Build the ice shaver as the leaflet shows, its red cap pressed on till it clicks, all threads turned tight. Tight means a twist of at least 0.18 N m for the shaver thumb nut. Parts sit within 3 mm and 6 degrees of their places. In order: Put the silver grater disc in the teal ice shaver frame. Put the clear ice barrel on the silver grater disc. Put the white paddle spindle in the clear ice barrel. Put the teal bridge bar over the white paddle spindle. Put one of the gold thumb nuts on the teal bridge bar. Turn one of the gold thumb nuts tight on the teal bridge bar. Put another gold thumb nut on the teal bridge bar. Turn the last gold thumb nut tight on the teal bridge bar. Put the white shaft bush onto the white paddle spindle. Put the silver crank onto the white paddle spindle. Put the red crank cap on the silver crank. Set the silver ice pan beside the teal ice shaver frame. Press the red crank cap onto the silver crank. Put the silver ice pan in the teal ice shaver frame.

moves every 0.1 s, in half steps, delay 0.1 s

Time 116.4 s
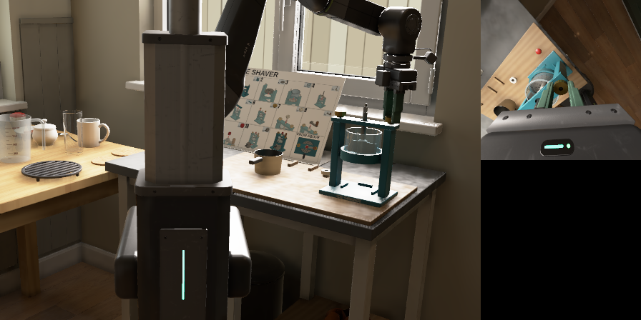C516 R595573603500600500530500405027e514479573

R498500501500592500500
R498500501500610500500
R496500502500612500500
R496500502499612498500
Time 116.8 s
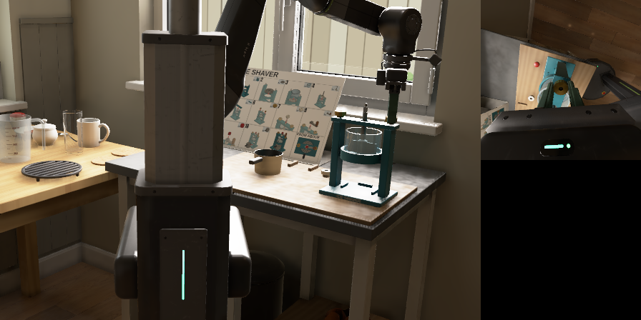C516 R595573603500600500457500410027e514479573

R496500502500612500500
R498498501500612500500
R498498501500612500500
R498498501500612500500
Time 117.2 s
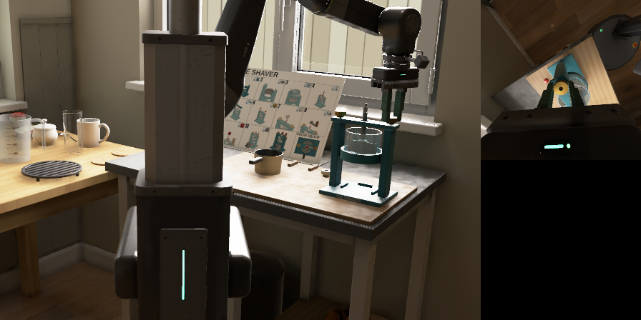C516 R595573603501600500404500470027e514479573

R498498501500612500500
R498498501500610500500
R498498501500610500500
R498498501500612500500
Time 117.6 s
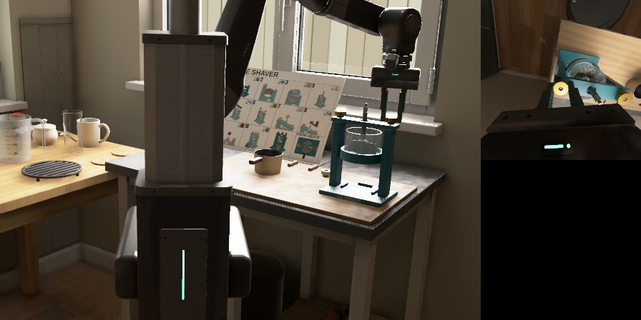C516 R595573603500600499413500550027e514479573

R498498501500612500500
R498498501500612500500
R498498501500612500500
R498498501500612500500
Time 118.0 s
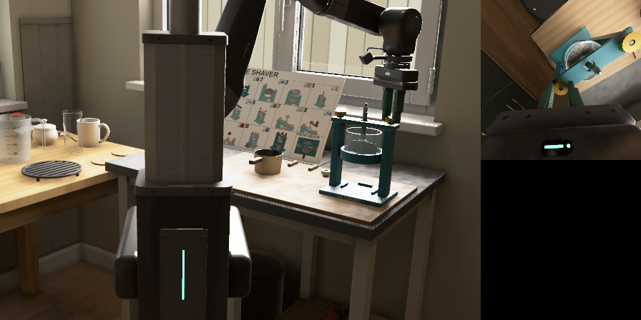C516 R595574603499600500479500598027e515480573

R498498501500612500500
R498498501500612500500
R498498501500612500500
R498498501500612500500
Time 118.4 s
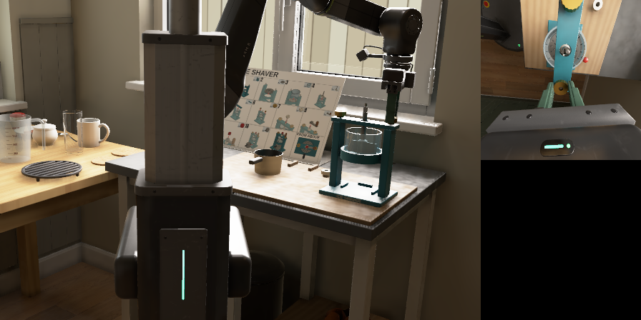C516 R595574603499600501558500582027e515480573

R498498501498612501500
R498498501498612501500
R498498501498612501500
R498498501500612500500
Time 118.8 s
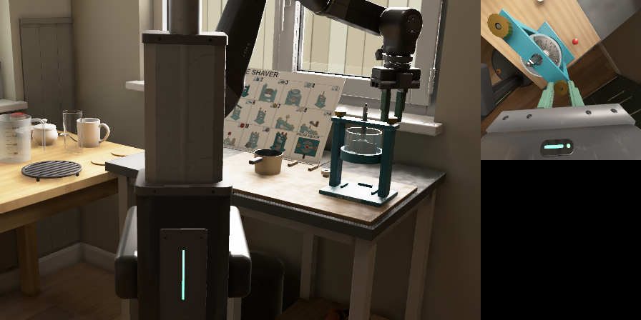C516 R595574603499600501599500512027e515480573

R498498501500612500500
R498498501500612500500
R497498499500604500510
R497498499500566500500
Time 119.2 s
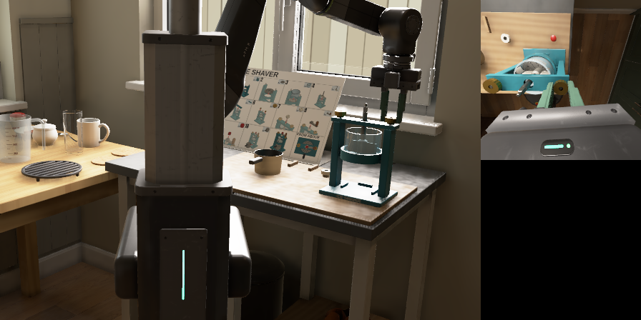C516 R595574603500600501577501437027e514479573

hold
hold
R498498501
hold
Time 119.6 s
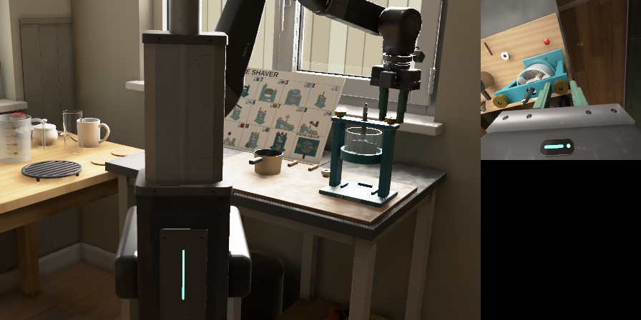C516 R595573603500600501570501429037e514479573

hold
hold
hold
R497498499500454500500
R497498499500408500500
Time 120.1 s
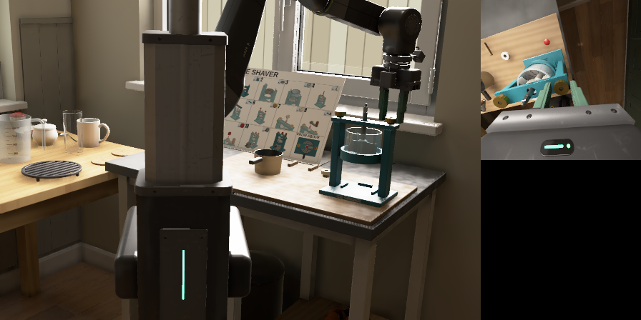C516 R595573603500600501579501439037e514479573

R497498499500390500500
R497500499500390500500
R497500499500388500500
R497498499500388500500
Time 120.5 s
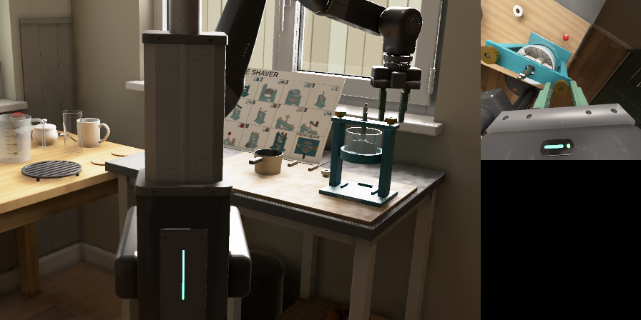C516 R595574603499600500599500516037e514480573

R497498499500388500500
R498498501500388500500
R498500501500388500500
R497498499500388500500
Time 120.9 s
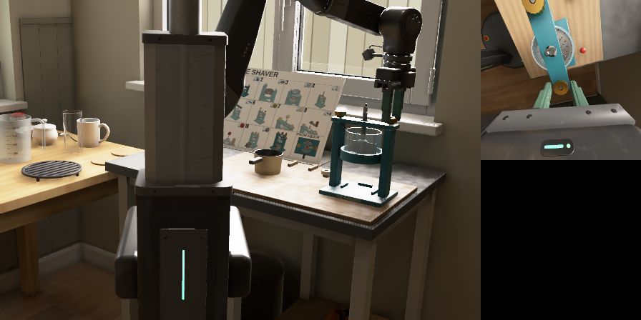C516 R595573603500600500555500584037e515480573

R497498499500388500500
R497498499501388502500
R499500498501388502500
R499500498502390499500
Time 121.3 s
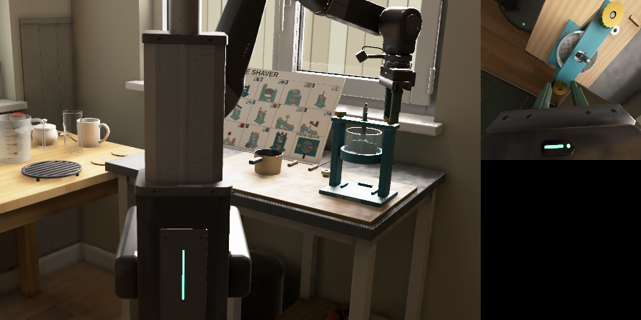C516 R595573603499600499475500597037e515480573

R498498501502390499500
R497498499500388500500
R497498499500388500500
R497500499500388500500
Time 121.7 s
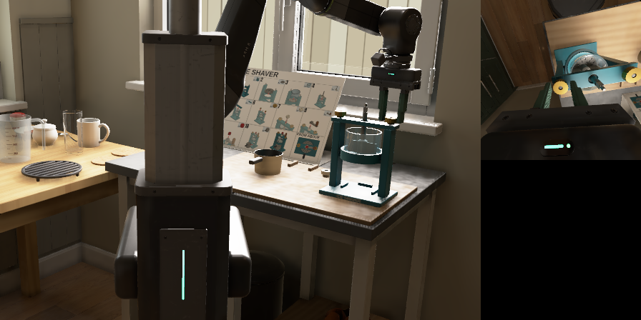C516 R595573603500600500412500547037e514480573

R498498501500388500500
R498498501500388500500
R499498498502388499500
R499500498502388499500
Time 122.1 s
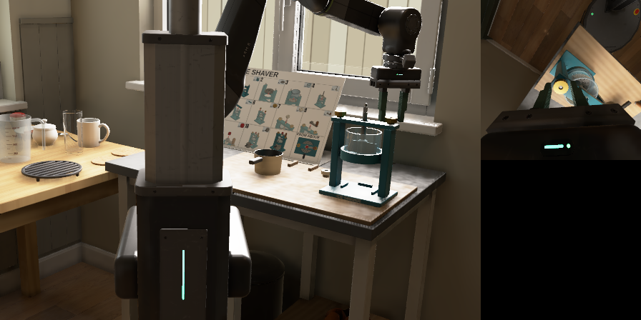C516 R595573603500600500406500466037e514479573

R497498499500388500500
R498498501499388498500
R498498501502388499500
R497500499500388500500
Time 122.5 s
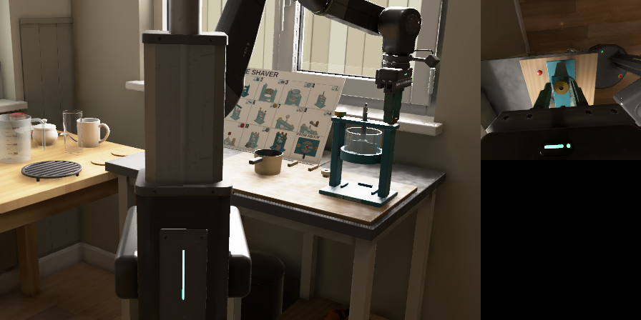C516 R595573603500600500461500408037e514479573

R497500499500388500500
R498498501500396500463
R498498501502436499500
R497498499502476499500
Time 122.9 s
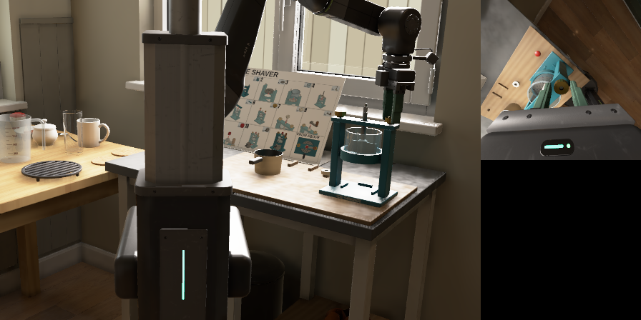C516 R595573603500600500529500404037e514479573

R497498499500496500500
R498498501
hold
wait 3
R498498501500548500500
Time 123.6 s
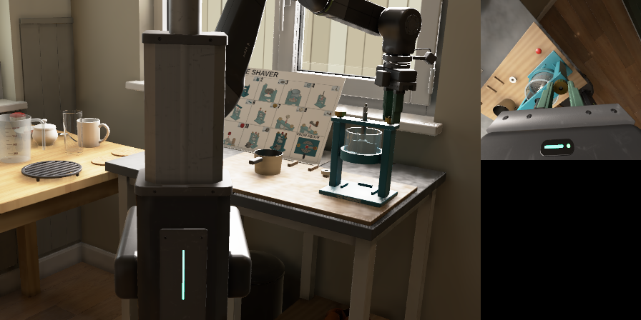C516 R595573603500600500531500405027e514479573

R498498501500594500500
R498498501500610500500
R498498501499612498500
R498498501499612498500
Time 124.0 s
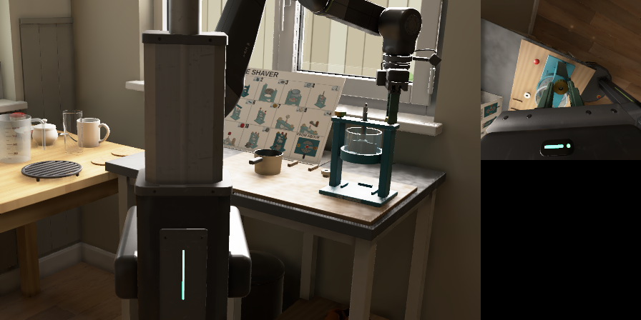C516 R595574603500600500468500405027e514479573

R498498501500612500500
R498498501500612500500
R498498501500612500500
R498498501500612500500
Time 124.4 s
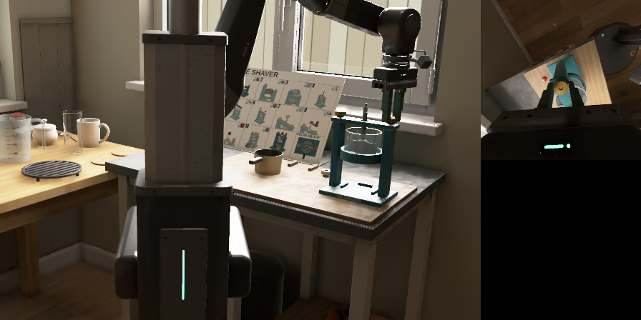C516 R595574603501600500413500451027e514479573

R498498501500612500500
R498498501500612500500
R498498501500612500500
R498498501500612500500
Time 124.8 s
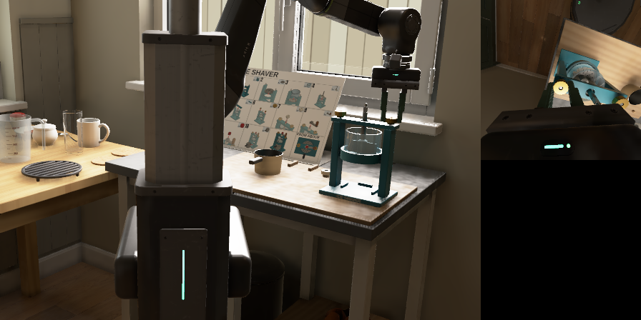C516 R595574603500600499409500541027e514480573

R498498501500612500500
R498498501500612500500
R498498501500612500500
R498498501500612500500
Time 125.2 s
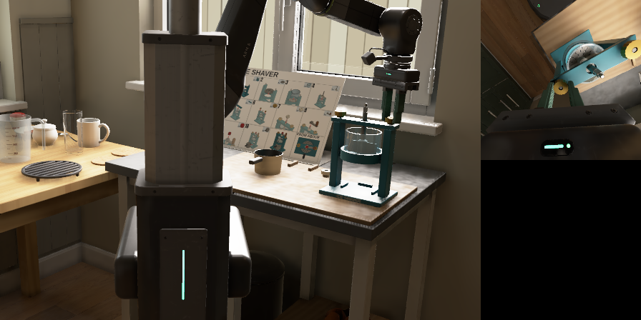C516 R595574603499600500469500595027e515480573

R498496501499612498500
R498496501499612498500
R498496501500612500500
R498496501500612500500
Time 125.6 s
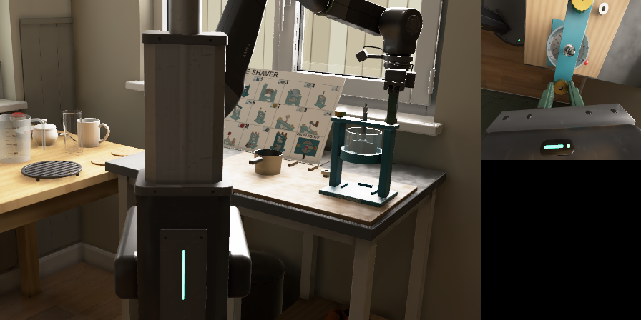C516 R595574603499600500549500587027e515480573

R498496501500612500500
R498496501500612500500
R498496501500612500500
R498496501500612500500
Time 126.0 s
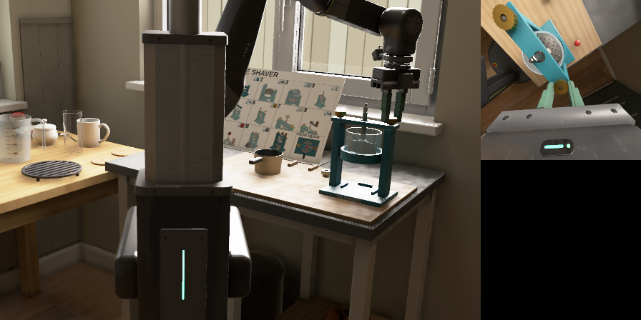C516 R595574603500600501597500522027e514479573

R498496501498612501500
R498496501498612501500
R498496501500604500510
R498496501500566500500
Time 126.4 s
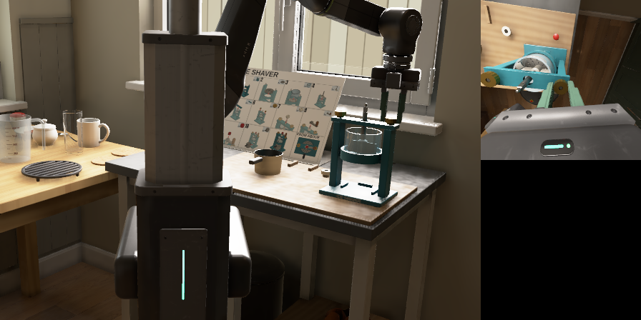C516 R595574603500600500583500444027e514479573

R498496501500526500500
hold
hold
hold
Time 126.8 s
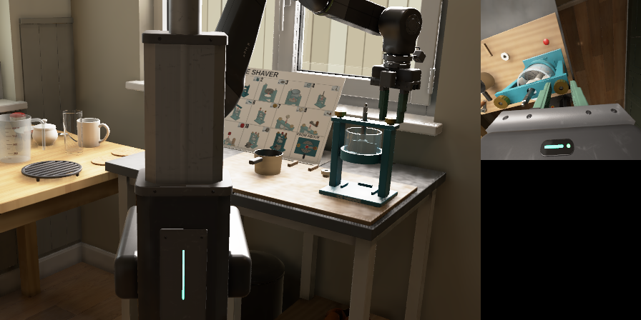C516 R595573603500600501569500428037e514479573

hold
R497500499500452500500
R497498499500406500500
R498498501502390499500
R498498501502388499500
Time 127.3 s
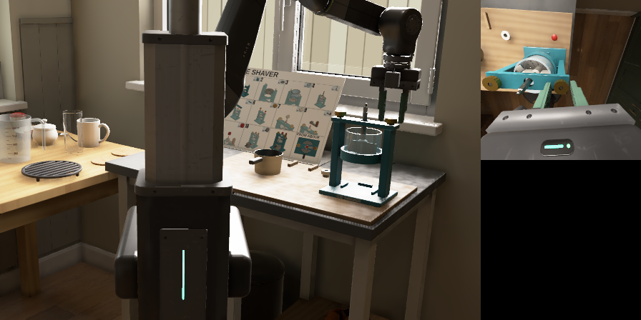C516 R595573603500600501597500474037e514479573

R497500499500388500500
R497500499500388500500
R497498499500388500500
R497498499500388500500
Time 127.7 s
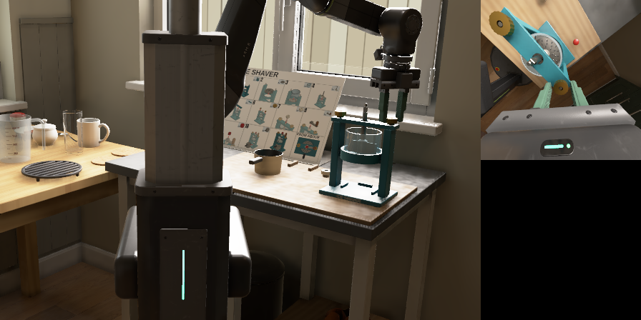C516 R595573603499600500584500554037e514480573

R497498499500388500500
R498498501500388500500
R498498501500388500500
R499500498500388500500
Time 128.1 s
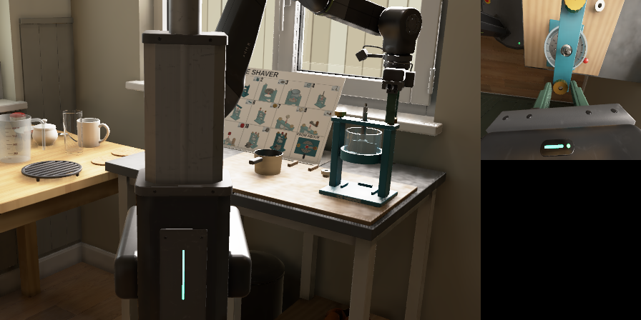C516 R595573603500600500527500596037e514480573

R499500498500388500500
R497498499500388500500
R497498499500388500500
R497498499500388500500
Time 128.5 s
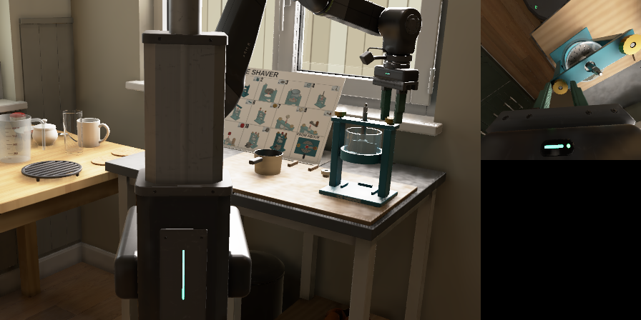C516 R595573603500600499438501579037e514479573

R497498499500388500500
R498498501500388500500
R500500500500388500500
R500500500500388500500
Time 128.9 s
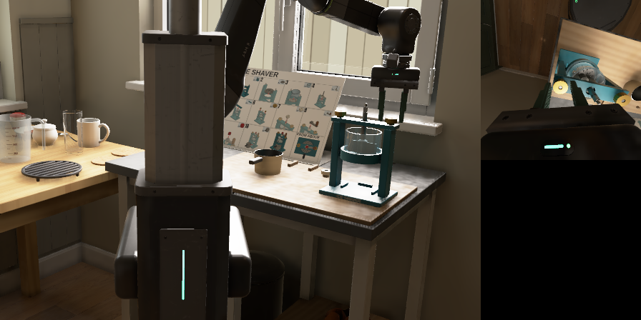C516 R595573603500600499400500507037e514479573

R497498499500388500500
R497498499500388500500
R497498499500388500500
R497498499500388500500
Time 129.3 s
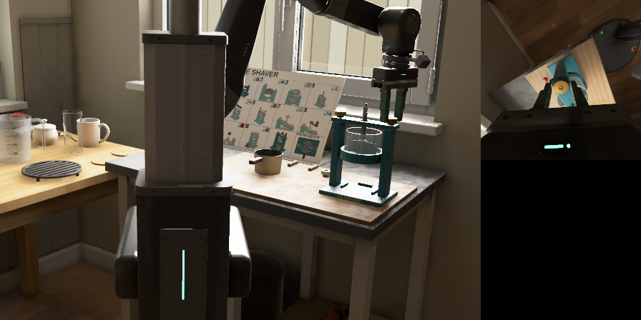C516 R595573603500600500428500431037e514479573

R497498499500388500500
R498500501500388500500
R500500500502388499500
R498498501502394499463
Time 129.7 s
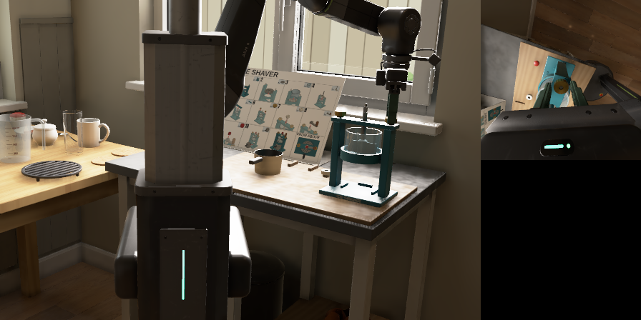C516 R595574603501600500503500400037e514479573

R497498499500434500500
R497498499500476500500
hold
hold
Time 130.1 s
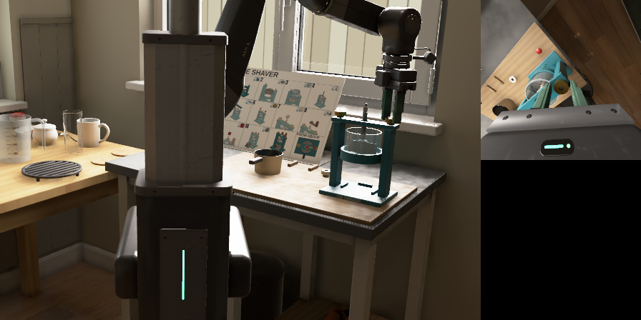C516 R595573603501600500532500405030e514479573

hold
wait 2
R498500501500544500500
R498500501500590500500
R498500501500608500500
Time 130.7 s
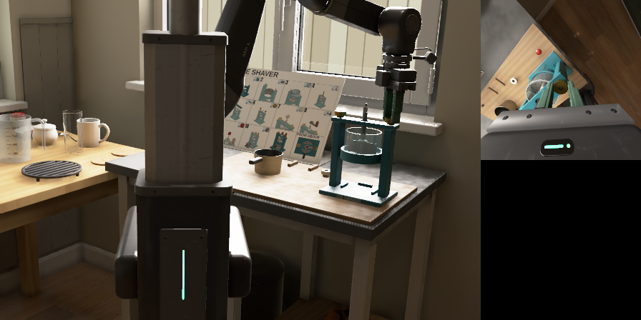C516 R595573603501600500520500402027e514479573

R498498501500608500500
R498498501500608500500
R498498501500608500500
R498498501500608500500
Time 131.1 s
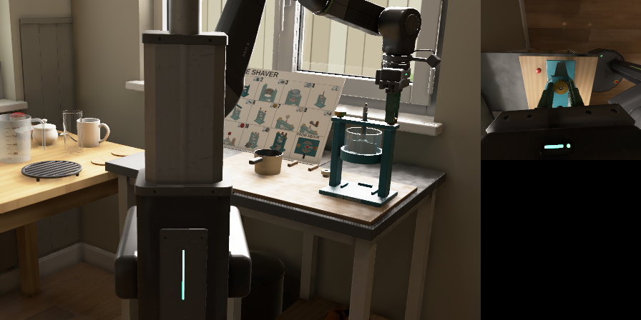C516 R595573603501600500443500418027e514479573

R498498501500608500500
R498498501500608500500
R498498501500604500500
R498498501500586500500
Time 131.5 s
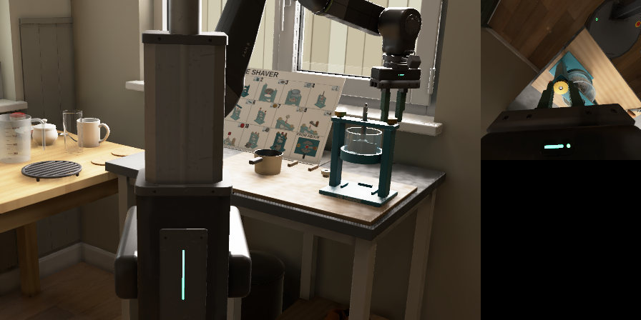C516 R595573603500600500400500493027e514479573

R498498501500568500500
R498498501500560500500
R498498501500558500500
R498498501500556500500
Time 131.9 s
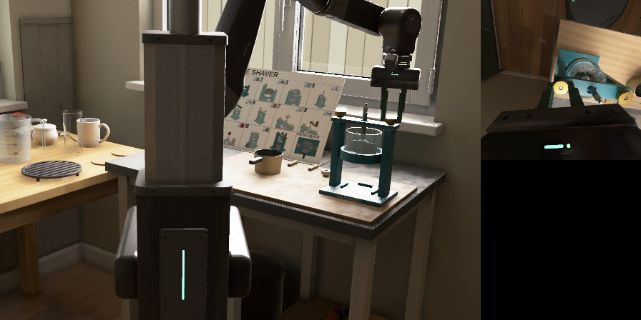C516 R595573603500600499410500543027e514480573

R498498501500556500500
R498498501500558500500
R497498499500556500500
R497498499500484500500
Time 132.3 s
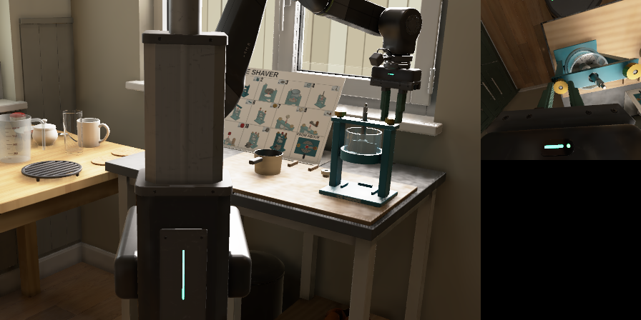C516 R595573603500600500434500575027e515480573

hold
R498498501500480500500
hold
hold
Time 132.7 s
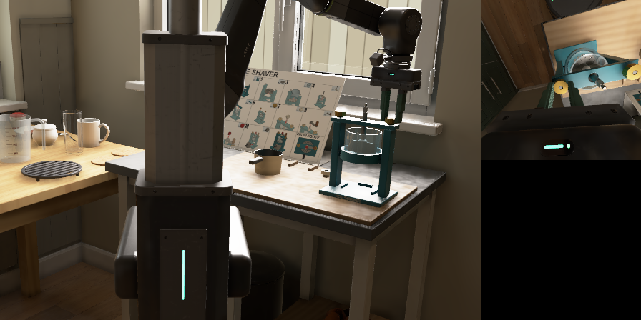C516 R595573603500600499426500567027e515480573

R498498501500520500500
R497498499500538500516
R497498499500532500500
hold
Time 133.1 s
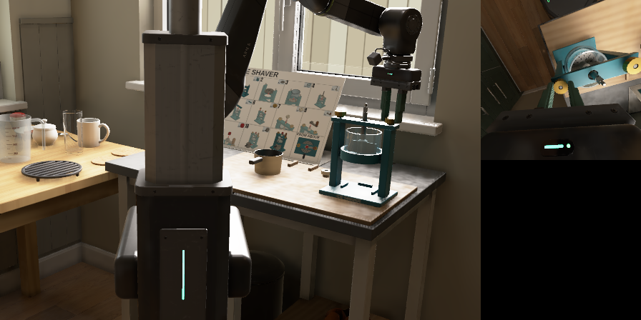C516 R595573603499600499437500578027e515480573

hold
hold
hold
R498474501501500493505
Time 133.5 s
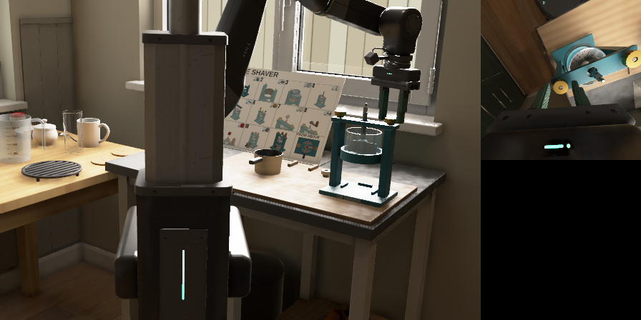C516 R595573603499600499440500580043e515480573

R498446505501496487500
R488422514489478472500
R480414526474460459500
R465422545461444453500
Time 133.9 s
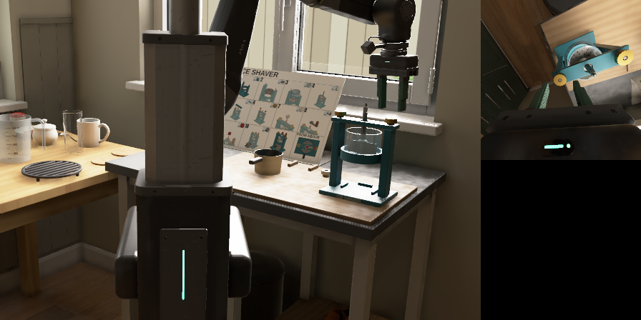C516 R594561605514599495433514573048e503475570

R455442560455436454500
R449464571451430455500
R443478578450428458500
R440490581449426461500
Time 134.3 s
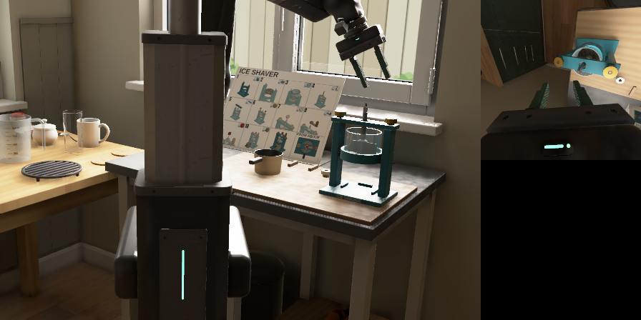C516 R584550619553583481420556523048e489471571

R442502578448426463500
R447520572448428468500
R455538564447430470500
R463556552446434475500
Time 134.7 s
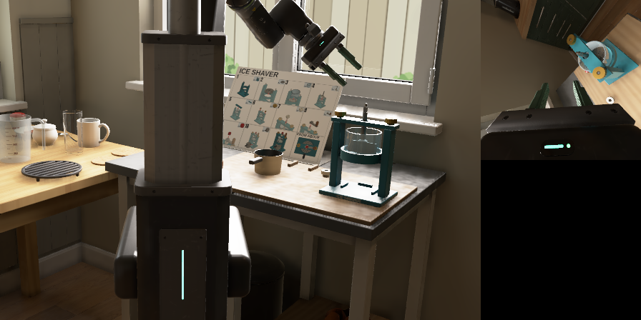C516 R572552635580558489443571459048e485472575

R468570543446436479500
R476586536446438484500
R481598527447442487500
R487606521449446493500
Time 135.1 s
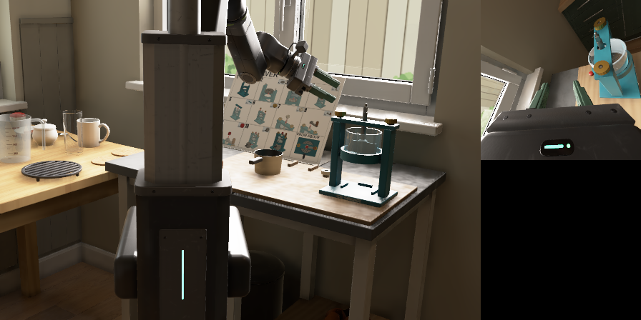C516 R565568645589545509483550415048e490476585

R489610515452448498500
R488612514455450501500
R488614514458452504500
R495614515464456506500
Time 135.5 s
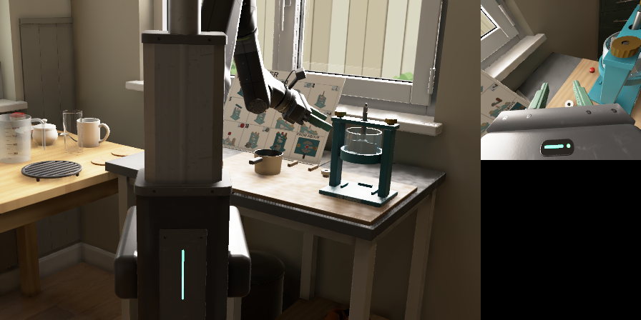C516 R562591649583549526520518404048e502483595

R504608514470464506500
R513584510481480506500
R518556506
R512526502499500503500
